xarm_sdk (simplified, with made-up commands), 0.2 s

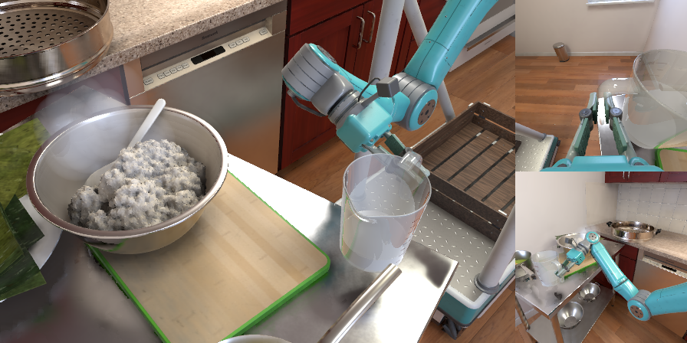R 899 209 1029, -9 91 -40, 100 9 -1, 9. Camera 1488 477 1580, -51 -54 -68, -74 68 2
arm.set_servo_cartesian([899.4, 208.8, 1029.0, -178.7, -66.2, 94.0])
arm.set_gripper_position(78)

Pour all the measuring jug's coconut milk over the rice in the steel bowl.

arm.set_servo_cartesian([899.9, 207.9, 1031.1, -180.9, -66.6, 95.5])
arm.set_gripper_position(0)
